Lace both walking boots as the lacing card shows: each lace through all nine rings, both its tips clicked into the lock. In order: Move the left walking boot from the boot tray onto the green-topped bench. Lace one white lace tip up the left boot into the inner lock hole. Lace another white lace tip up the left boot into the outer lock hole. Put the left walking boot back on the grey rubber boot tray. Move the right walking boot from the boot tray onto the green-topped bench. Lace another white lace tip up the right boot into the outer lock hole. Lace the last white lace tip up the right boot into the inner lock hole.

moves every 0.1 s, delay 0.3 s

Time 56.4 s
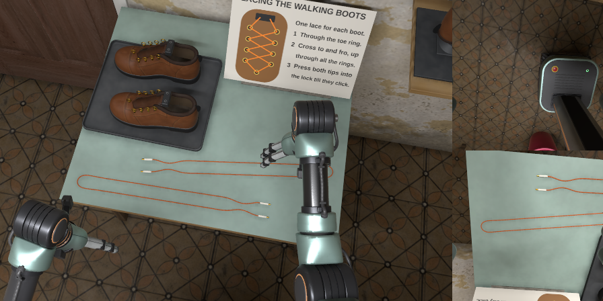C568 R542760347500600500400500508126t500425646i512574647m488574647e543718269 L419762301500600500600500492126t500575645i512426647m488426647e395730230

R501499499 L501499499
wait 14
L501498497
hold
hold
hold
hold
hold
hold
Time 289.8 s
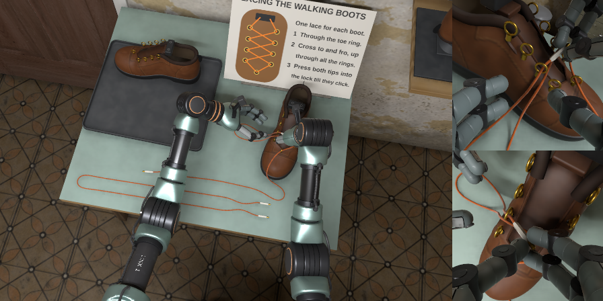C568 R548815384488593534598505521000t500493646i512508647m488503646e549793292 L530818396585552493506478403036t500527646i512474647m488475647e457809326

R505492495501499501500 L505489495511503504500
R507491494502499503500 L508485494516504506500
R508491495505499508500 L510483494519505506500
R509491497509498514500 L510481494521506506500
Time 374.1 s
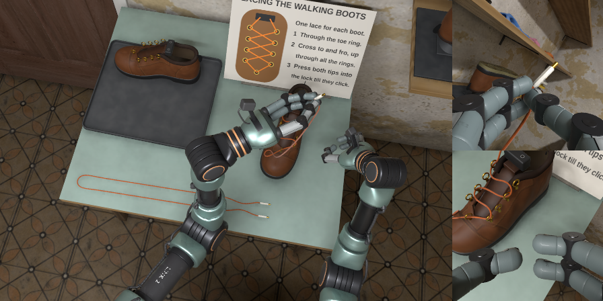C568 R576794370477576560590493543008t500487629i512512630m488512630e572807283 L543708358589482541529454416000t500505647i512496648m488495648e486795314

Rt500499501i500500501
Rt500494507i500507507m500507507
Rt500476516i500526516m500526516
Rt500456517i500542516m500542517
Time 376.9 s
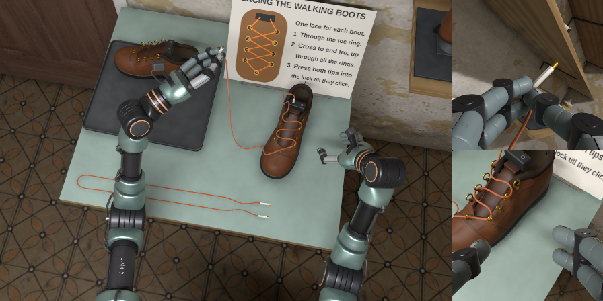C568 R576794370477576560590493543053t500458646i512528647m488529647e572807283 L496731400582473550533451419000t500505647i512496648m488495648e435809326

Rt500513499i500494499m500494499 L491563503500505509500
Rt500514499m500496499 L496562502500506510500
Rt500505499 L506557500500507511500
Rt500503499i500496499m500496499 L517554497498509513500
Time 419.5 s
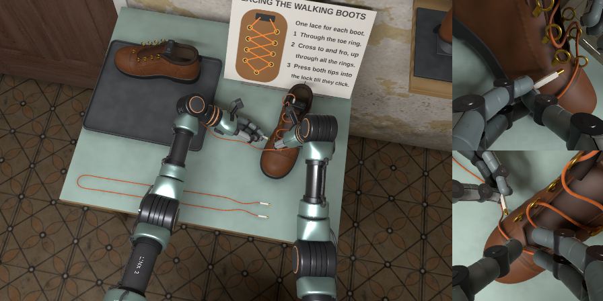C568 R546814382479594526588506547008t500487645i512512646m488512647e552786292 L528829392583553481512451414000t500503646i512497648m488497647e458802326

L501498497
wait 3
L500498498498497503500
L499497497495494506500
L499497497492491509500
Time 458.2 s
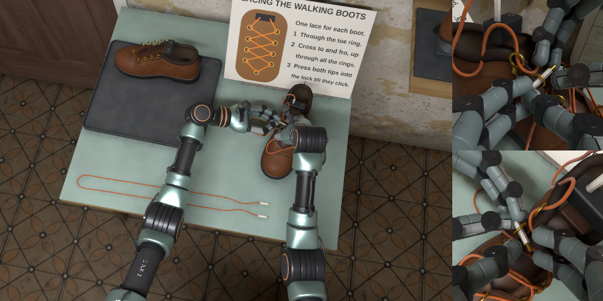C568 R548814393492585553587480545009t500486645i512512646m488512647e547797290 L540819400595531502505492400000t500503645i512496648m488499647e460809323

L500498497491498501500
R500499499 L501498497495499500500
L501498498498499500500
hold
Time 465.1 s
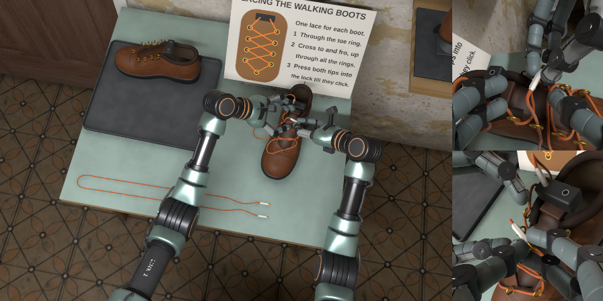C568 R555806391444561556583540539000t500493645i512507647m488502646e568801286 L547805397582556508488532406036t500527645i512474647m488474647e469800323

L499499498
hold
hold
L499499499
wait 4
Lt500494500i500507500m500507500
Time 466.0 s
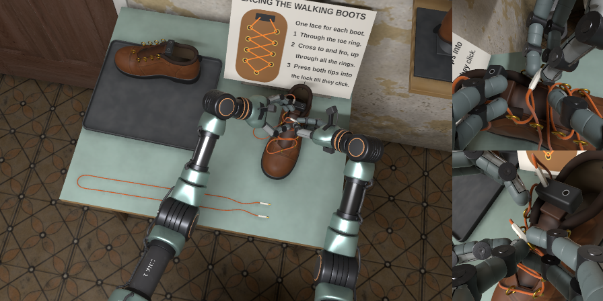C568 R555806391444561556583540539000t500493645i512507647m488502646e568801286 L547806397582556508488532406036t500527645i512474647m488474647e469800323

Lt500497500i500502500m500502500
L498499499t500496499i500503499m500504499
Lt500498500i500503500m500504500
L498499499499500500500t500496500i500505500m500505500
Lm500505500
Lt500496500i500505500m500505500
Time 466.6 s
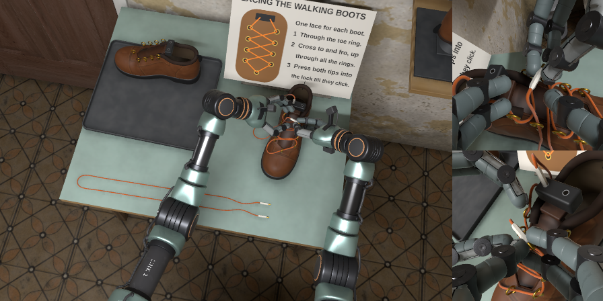C568 R555806391444561556583540539000t500493645i512507647m488502646e568801286 L546806397582556508488532406027t500522645i512478646m488479646e469800323

Lt500496500i500505500m500505500
Lt500496500i500505500m500505500
Lt500496500i500505500m500505500
Lt500496500i500505500m500505500
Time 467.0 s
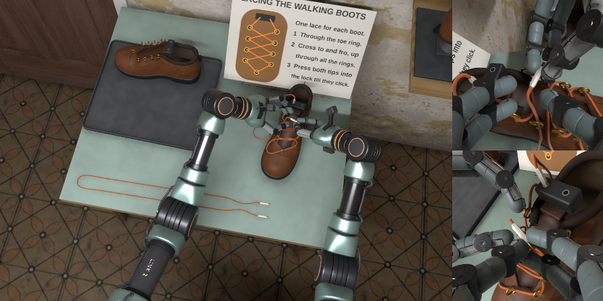C568 R555806391445561556583540539000t500493645i512507647m488502646e568801286 L546806397582556508488531406017t500518645i512484646m488485647e469800323

Lt500496500i500505500m500505500
Lt500496500i500505500m500505500
Lt500496501i500505500m500505500
Lt500496501i500505500m500504500
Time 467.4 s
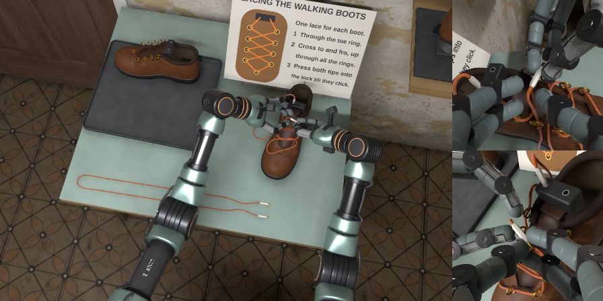C568 R555806391445561556583539539000t500493645i512507647m488502646e568801286 L546806397582556508488531406006t500513645i512490647m488490647e469800323

Rt500505498i500494498m500498499 Lt500495500i500505500m500505500
Rt500502499i500498499m500499499 Lt500494500i500505500m500506500
Rt500499500i500501500m500501500 Lt500494499i500506499
Rt500498500i500502500m500502500 Lt500497499i500503499m500503499
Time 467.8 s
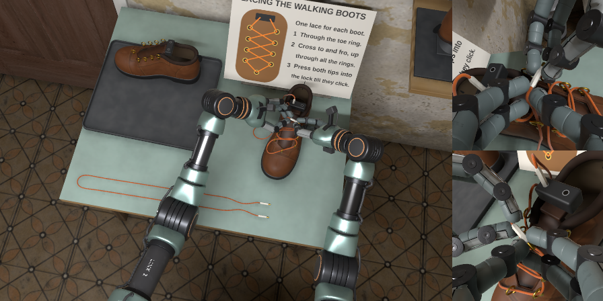C568 R555806391445561556583539539000t500493645i512507647m488502646e568801286 L546806397582556508488531406000t500509646i512494647m488495647e469800323

Rt500496500i500503500m500503500 Lt500493497i500506497m500506497
Rt500495500i500504499m500505500 Lt500490495i500508496m500508496
Rt500495500m500508500 Lt500491496i500508497
Rm500507501
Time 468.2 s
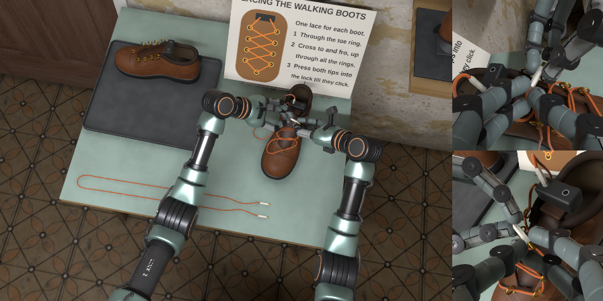C568 R555806391445561556583539539000t500491645i512509648m488503646e568801286 L546806397582556508488531406000t500508647i512495648m488496648e469800323

R500499498t500499500i500501500m500505501
R502498497 Lt500493497i500506498m500506498
R505498495 L500499498500499500500i500505498
R509499494502498499500 L500498498499495502500
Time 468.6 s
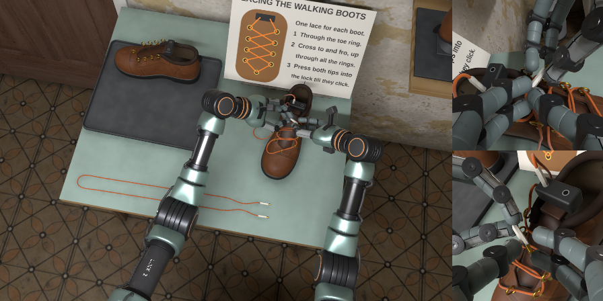C568 R555806391444561557583539539009t500486645i512513647m488511646e568801286 L546806397582556508488531406000t500508646i512496648m488497648e469800323

R513501495505496498500i500499500 L500497497498490505500
R518506499511491497500t500501500 L499495496496484509500
R522511503517487495500 L499495495494479512500i500506497
R523515507522486494500 L500494495493475514500t500492497m500506497
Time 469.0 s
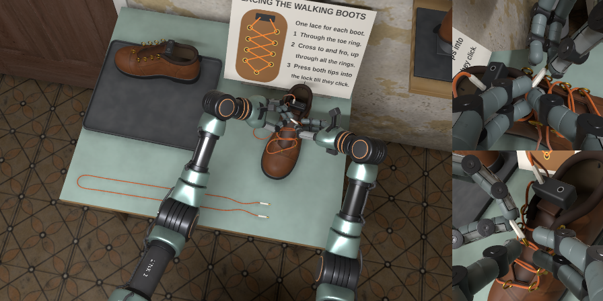C568 R558806389444561557583538541009t500486645i512513647m488512646e569802286 L546805397581558511492530405000t500508647i512496648m488497648e469801322

R522515509523487494500 L500494495493473514500
R517511506517491496500 L500493496494474514500t500491496i500507497m500507497
R510505503511495497500 L499495497494476514500
L500500499495480511500
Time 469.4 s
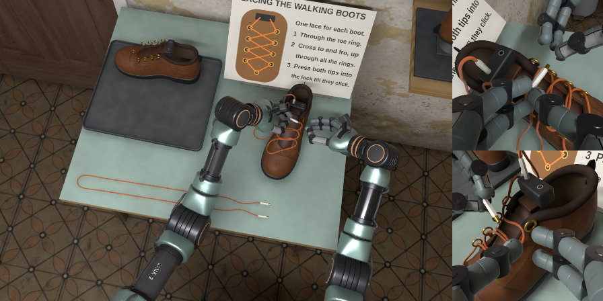C568 R568812392438549561575515564008t500487645i512512647m488512646e577802283 L546804396560574531521522405000t500508647i512496648m488497648e479802317

R500500499502499499500 L502505501497486508500
L504508503499492505500
L504509504
L503507502
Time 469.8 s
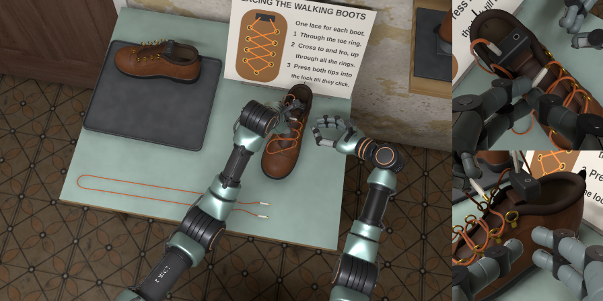C568 R571814393436545562572506569008t500487645i512512647m488512646e579800283 L546804396537584539544522413000t500508646i512496648m488497648e486795314

L502503501
hold
hold
L499499498
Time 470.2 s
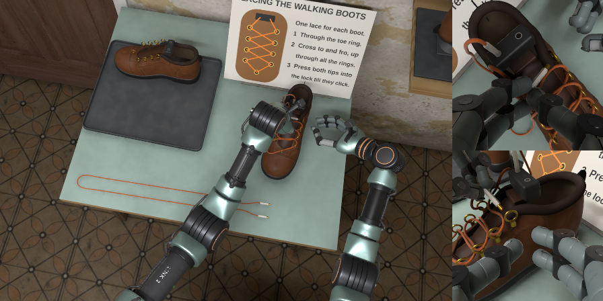C568 R571814393436545562572506569008t500487645i512512647m488512646e579800283 L547808397534585540546523414000t500508646i512496648m488497648e487793314

hold
hold
L499499499
hold
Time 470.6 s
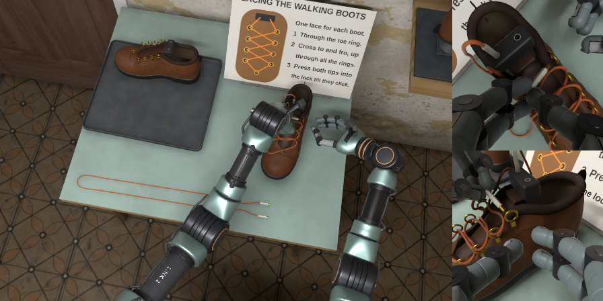C568 R571814393436545562572506569008t500487645i512512647m488512646e579800283 L548808397534585540546523414000t500507646i512496648m488497648e487793314

R498498499
R497498499
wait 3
R496500499500500501500 L499499499502500499500
R494501500500500502500 L499499499503501499500
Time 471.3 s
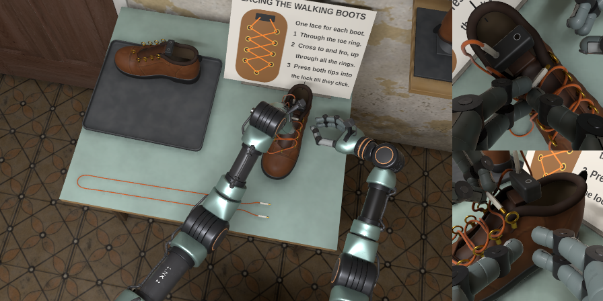C568 R570814393436545562572506569008t500487645i512512647m488512646e578800283 L548808397534585540545523414000t500507646i512496648m488497648e487793314

R493501500500500502500 L501500499504502498500
R494500500500500502500 L502499499504502498500
R495500500 L504502498503501498500
L506502499
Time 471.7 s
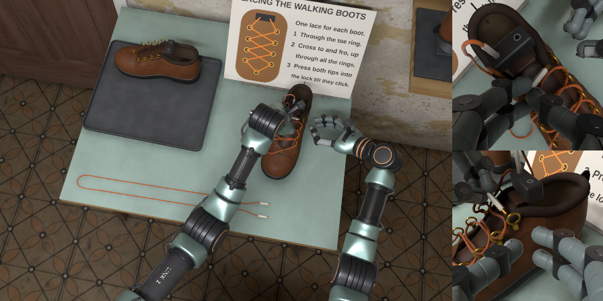C568 R569814393435544562572508569008t500487645i512512647m488512646e578800283 L548808397536583543545525414000t500507646i512496648m488497648e487796313

L508503499
R499499499 L509503499
R496500500 L509504498
R493500502 L508503499
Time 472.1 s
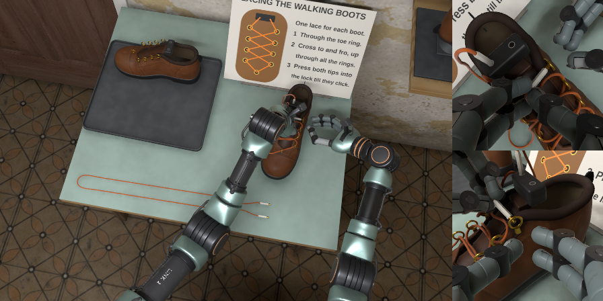C568 R568815394435543562572509569008t500487645i512512647m488512646e577800284 L550809397538581545545526414000t500507646i512496648m488497648e488798312

R491501502 L507502499
R492501502 L505501499
R495501501
hold
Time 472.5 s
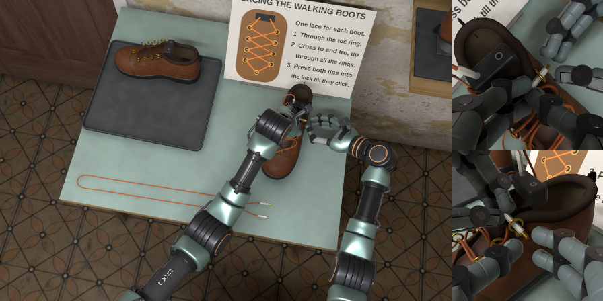C568 R566815395435543562572509569008t500487645i512512647m488512646e576799284 L554811397538581545545526414000t500507646i512496648m488497648e489795312

R498498499
hold
hold
R499499498t500499501
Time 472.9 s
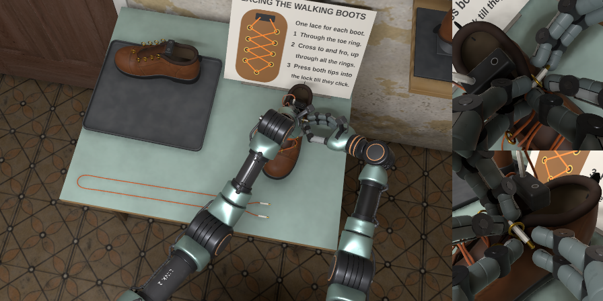C568 R565816396435543562572509569007t500487645i512512647m488512646e576798285 L555811397538581545545526414000t500507646i512496648m488497648e490795311

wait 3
Rt500498500
hold
hold
Rt500504500i500495500m500496500
L500500499
Rt500504500i500495500m500495500
